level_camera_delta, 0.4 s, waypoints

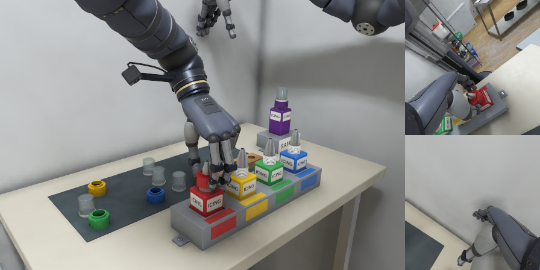R 35 60 957, 0 100 0, -70 0 72, 96, tips 15 -12 123, 21 106 124, 4 106 125, -13 107 122, -28 104 102. L 8 269 538, 0 100 0, -62 0 78, 36, tips 16 -21 124, 24 -72 125, 6 -72 126, -10 -42 56, -22 -41 51. Camera 374, 0 34 94, 100 0 0

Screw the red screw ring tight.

R500500500 L500500499500407500509t499504500i499496500m500495500r500501507l501502506
